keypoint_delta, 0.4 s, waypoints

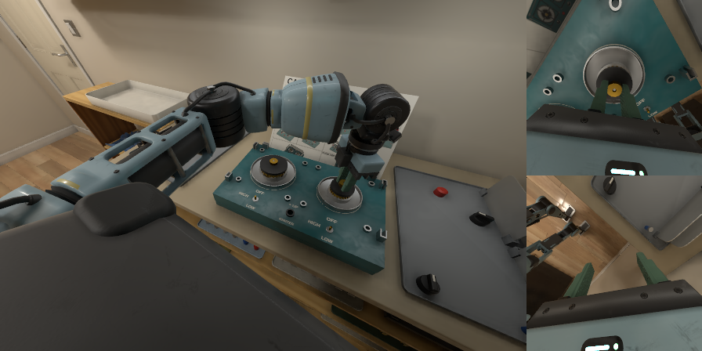R 424 254 -37, -1 100 0, 89 1 45, 76. L 220 358 318, 0 100 0, 11 0 -99, 23. Base. Head 34 46. Camera 474, 0 72 70, 100 0 0

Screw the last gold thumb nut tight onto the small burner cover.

R498499502502501497502501497 L500500500501500489499500511 B500500500 E498500
